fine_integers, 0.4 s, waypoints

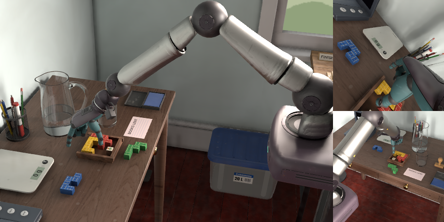R 733 52 64, 2 -2 -100, 92 38 1, 61, tips 16 -4 124, 15 99 125, 6 44 74, -10 40 64, -22 39 57. Camera 192 1134 977, 20 -81 -55, -97 -26 3
73320,5192,6353,17316,25902,-35,6051,1566,-433,12424,1537,9876,12548,636,4361,7391,-982,4011,6380,-2161,3912,5741

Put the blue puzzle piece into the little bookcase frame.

71958,14144,6353,6501,30617,5,6045,1492,-401,12448,1542,9868,12552,637,4381,7370,-982,4011,6580,-2162,3908,5915
